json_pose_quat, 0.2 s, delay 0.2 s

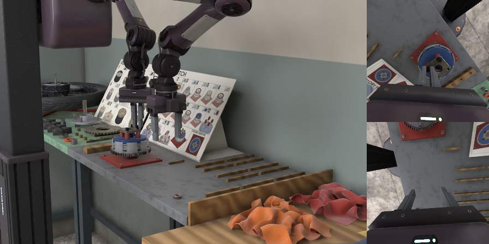R 289 -126 132, 1 1 -100, 100 0 1, 66. L 306 86 126, 0 -1 -100, -67 74 -1, 9. Base. Camera -521 -1466 508, 53 82 -21, 84 -54 0
{"right": {"position": [0.289, -0.126, 0.132], "rotation": [0.000, -0.706, -0.709, -0.004], "gripper": 0.066}, "left": {"position": [0.306, 0.086, 0.126], "rotation": [0.002, 0.359, -0.933, 0.004], "gripper": 0.009}, "base": [0.000, 0.000, 0.000]}

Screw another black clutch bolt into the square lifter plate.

{"right": {"position": [0.288, -0.127, 0.130], "rotation": [0.000, -0.706, -0.709, -0.002]}, "left": {"position": [0.305, 0.086, 0.126], "rotation": [0.002, 0.313, -0.950, 0.002], "gripper": 0.024}}
